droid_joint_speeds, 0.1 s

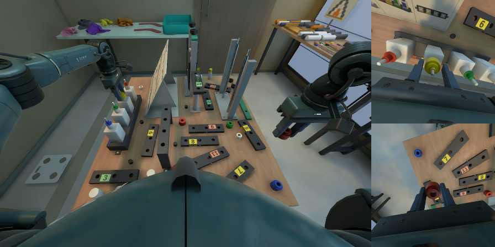R joints 128 75 -123 130 -80 87 -129, 335 -300 230, 1 0 -100, -1 100 0, 35. L joints 91 29 -106 40 -77 81 -76, 626 323 147, 0 -1 -100, -100 -7 0, 46. Torso joints 383. Base. Head 0 50. Camera 106 0 547, 64 0 -77, 0 -100 0

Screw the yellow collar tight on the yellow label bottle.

[0.00, 0.00, 0.00, 0.00, 0.00, 0.00, 0.00, 1.00, 0.00, 0.00, -0.03, -0.01, 0.05, 0.00, 1.99, 0.58, 0.000, 0.000, 0.000, 0.00, 0.00, 0.00]
